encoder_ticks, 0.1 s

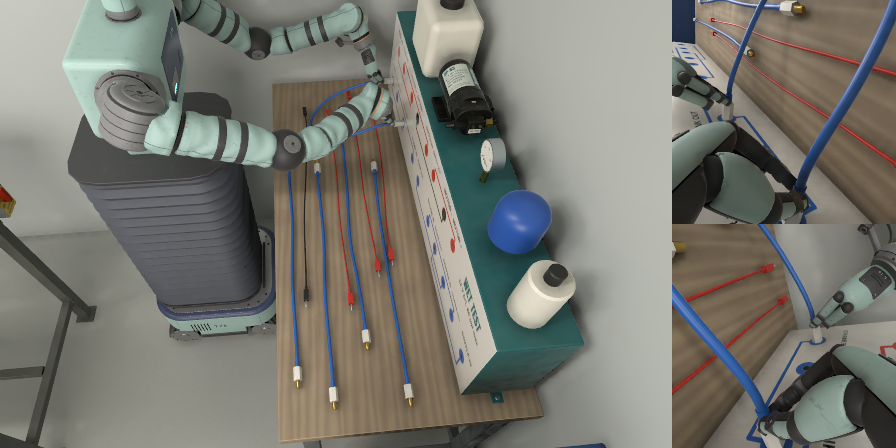R joints 66 10 -51 49 78 -48 -49, 621 70 86, 50 0 -86, 1 100 0, 0, tips 14 32 106, 13 46 106, 5 37 56. L joints 40 18 7 71 70 -93 -75, 619 259 83, 56 18 -81, -2 98 21, 0, tips 13 -32 104, 14 -49 105, 5 -38 53. Torso joints 293. Base. Camera 372 -914 1011, 5 57 -82, 100 -9 0
2798,2159,1464,2606,2939,1505,1489,0,14,32,106,13,46,106,5,37,56,2499,2253,2126,2855,2842,985,1192,0,13,-32,104,14,-49,105,5,-38,53,293,0,0,2048

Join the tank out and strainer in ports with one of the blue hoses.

2797,2160,1464,2607,2938,1505,1488,0,14,33,105,14,46,106,5,37,55,2496,2253,2126,2861,2844,980,1196,0,13,-33,102,14,-46,103,5,-37,55,293,0,0,2048
